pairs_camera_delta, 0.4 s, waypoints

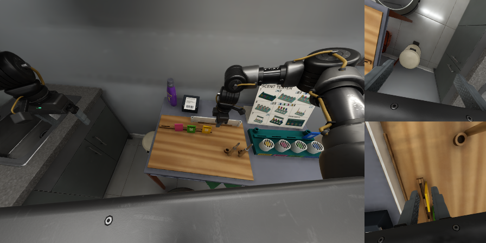R 201 8 689, 1 57 82, -9 82 -57, 23. L -421 1 457, 0 57 82, -100 2 -2, 110. Base. Camera 712, 0 -57 -82

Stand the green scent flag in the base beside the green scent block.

R: position x=-144 y=+9 z=+35 rotation rx=-0.1 ry=-0.7 rz=+0.8 | L: position x=+0 y=+0 z=+0 | base forward=+0 left=+0 turn_left=+0.0
